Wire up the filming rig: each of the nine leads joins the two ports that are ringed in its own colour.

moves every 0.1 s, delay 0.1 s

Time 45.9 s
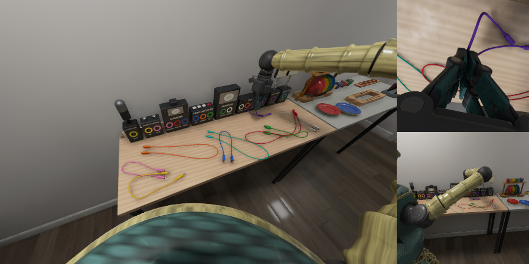C546 R584609417503599490597500526003e642522322 E505546

R486542497e496515512
R489539497e497515511
R493531498e498513509
R495525498
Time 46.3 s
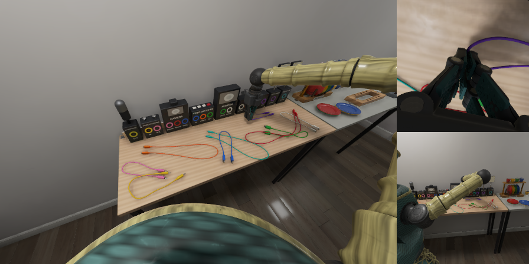C546 R578628415503599490597500526003e640528327 E505546

R497517499
R497510500
R498503500
hold
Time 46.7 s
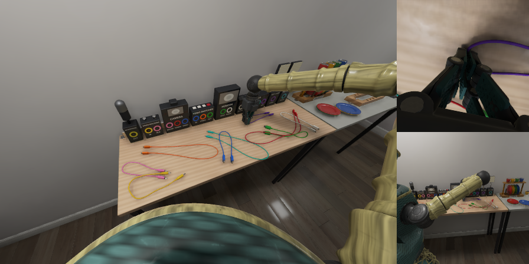C546 R577634415502600490597500526003e639531329 E505546

hold
hold
R499499500500500500510
hold
hold
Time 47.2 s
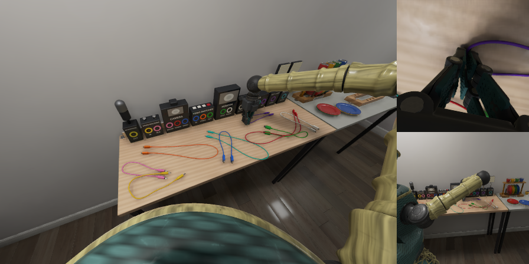C546 R577634415502600490597500526010e639531329 E505546

hold
hold
R500497500
R500494500
R500491500
